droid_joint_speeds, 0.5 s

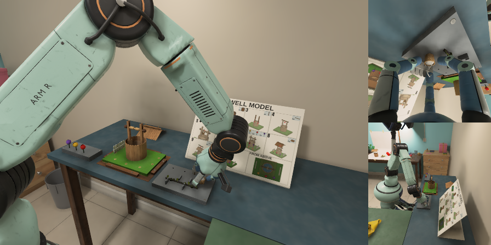R joints 51 29 106 -131 -53 -10, 366 -292 43, 35 34 -87, -29 92 25, 38, tips 0 -28 147, 23 14 146, -23 14 147. Torso joints 184. Base. Camera -148 -398 454, 87 31 -37, 35 -94 4

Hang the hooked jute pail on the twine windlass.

[0.00, 0.00, 0.00, 0.00, 0.00, 0.00, 0.73, 0.000, 0.017, -0.001, -0.011, -0.007, 0.002, -0.025, 0.014, 0.006, 0.000, 0.000, 0.000, 0.000]
